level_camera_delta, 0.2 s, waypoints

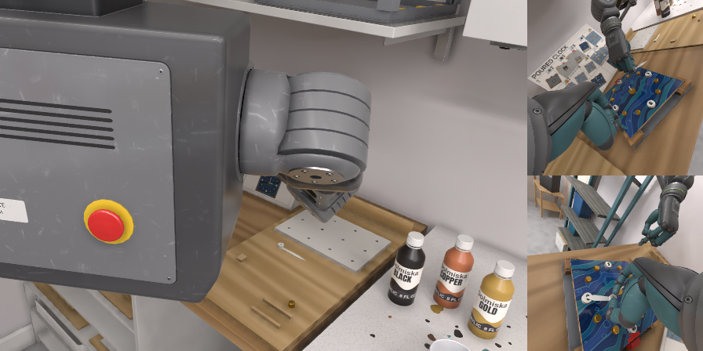R -173 537 1010, 0 100 0, -98 0 20, 3, tips 18 31 107, 21 54 109, 7 45 63, -10 42 56. L -365 488 1064, 0 100 1, -96 0 -28, 0, tips 21 -44 80, 18 -48 125, 7 -44 74, -10 -40 66. Base. Camera 1522, 3 45 89, 100 -6 0

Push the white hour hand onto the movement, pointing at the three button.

R477502517500498500497t500503497i500492495m500500500r500500500 L500500499500500498500t500500500i500500500m500500500r500500501 B500500500
